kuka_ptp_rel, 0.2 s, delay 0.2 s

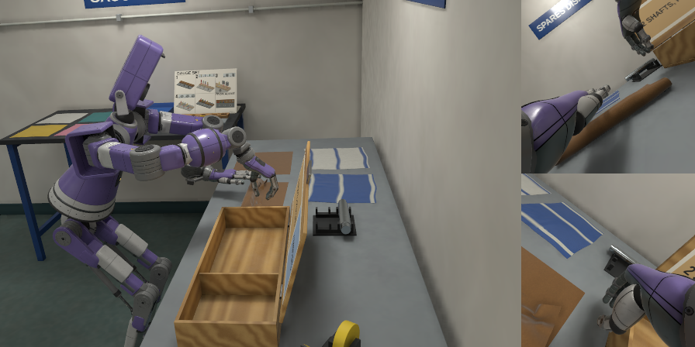R joints 127 45 -92 86 -108 70 -135, 638 -208 963, -10 0 -99, 99 0 -10, 22, tips 15 28 124, 21 65 125, 4 65 126, -13 66 122. L joints 108 24 -108 122 0 -95 106, 520 -7 870, 53 -3 -85, -85 4 -53, 29, tips 56 -104 74, 27 -143 97, 5 -153 102, -18 -144 98. Torso joints 366. Base. Camera 832 -1696 1628, -12 92 -37, 99 11 -6

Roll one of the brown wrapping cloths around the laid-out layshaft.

R: GRIP(21.9)
L: PTP_REL {A1 -0.12, A2 0.01, A3 -0.05, A4 0.06, A5 -0.15, A6 -0.09, A7 0.02}
L: GRIP(29.6)
